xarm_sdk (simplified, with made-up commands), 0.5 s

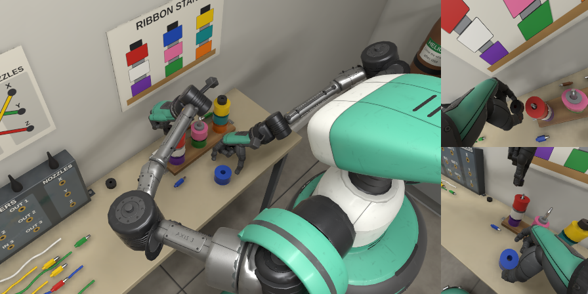R 387 -62 87, -7 36 -93, 98 20 0, 48, tips 15 4 125, 15 90 125, 6 44 74, -10 40 66, -22 39 59. L 540 33 198, 0 0 -100, -98 -19 0, 16, tips 15 -25 124, 15 -68 125, 7 -45 64, -10 -41 58, -22 -41 52. Base. Camera -38 484 1081, 39 -46 -80, -71 -70 7
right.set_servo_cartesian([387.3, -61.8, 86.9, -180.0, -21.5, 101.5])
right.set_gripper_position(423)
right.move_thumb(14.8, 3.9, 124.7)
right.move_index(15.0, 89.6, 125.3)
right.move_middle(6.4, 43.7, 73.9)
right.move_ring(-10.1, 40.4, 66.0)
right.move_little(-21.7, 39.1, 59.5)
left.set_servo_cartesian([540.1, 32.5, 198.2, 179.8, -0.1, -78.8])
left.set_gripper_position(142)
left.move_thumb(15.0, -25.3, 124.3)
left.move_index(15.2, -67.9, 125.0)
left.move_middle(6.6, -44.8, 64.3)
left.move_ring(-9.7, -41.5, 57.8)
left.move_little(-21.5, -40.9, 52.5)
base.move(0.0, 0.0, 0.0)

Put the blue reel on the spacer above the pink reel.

right.set_servo_cartesian([387.8, -61.8, 86.3, -180.0, -21.5, 101.5])
right.move_thumb(14.8, 4.0, 124.7)
right.move_index(14.8, 89.8, 125.2)
right.move_middle(6.5, 43.7, 73.7)
right.move_ring(-10.2, 40.2, 65.3)
right.move_little(-21.3, 38.3, 58.9)
left.set_servo_cartesian([542.4, 8.6, 185.8, 179.8, -0.1, -78.8])
left.set_gripper_position(7)
left.move_thumb(16.0, -31.5, 122.9)
left.move_index(16.0, -61.6, 123.7)
left.move_middle(6.6, -44.9, 64.3)
left.move_ring(-9.8, -40.9, 58.3)
left.move_little(-21.1, -40.5, 53.0)
base.move(0.0, 0.1, 0.0)
